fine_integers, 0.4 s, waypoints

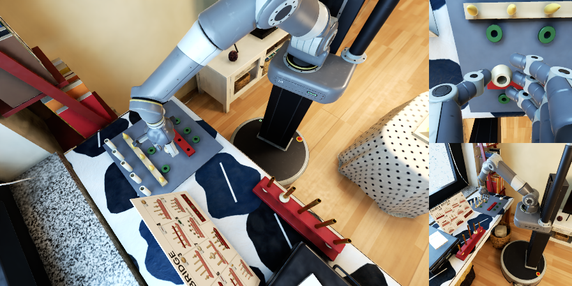R 593 -296 129, 1 -2 -100, -30 -95 1, 30, tips 0 -26 176, 30 22 177, 0 28 179, -30 20 177. Base. Camera 792 99 831, -39 -30 -87, -55 83 -4
59272,-29567,12921,30922,-4768,267,3023,0,-2572,17571,3035,2164,17706,0,2781,17872,-3034,2027,17673,0,0,0

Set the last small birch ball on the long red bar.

57982,-15846,16991,31372,-656,65,1528,0,-2081,17435,3034,2198,17717,0,1980,17666,-3034,2038,17667,12,1,1
